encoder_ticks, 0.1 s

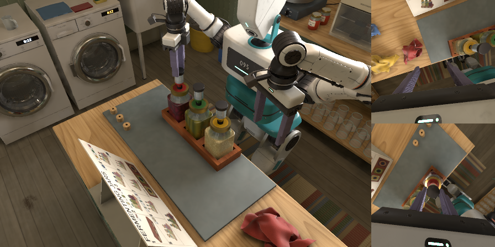R joints 143 30 -107 94 -44 99 -59, 374 -129 1163, 0 0 -100, -87 -50 0, 42. L joints 154 48 -119 85 -51 115 -155, 380 321 1213, 0 0 -100, -18 -98 0, 90. Torso joints 314. Base. Camera 887 640 1824, -40 -57 -72, -80 60 -3
3680,2390,835,3120,1547,3177,1378,42,3805,2596,692,3018,1467,3359,283,90,314,0,0,2048

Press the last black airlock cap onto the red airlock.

3682,2391,837,3118,1548,3181,1377,32,3806,2595,692,3018,1468,3360,283,90,314,0,0,2048
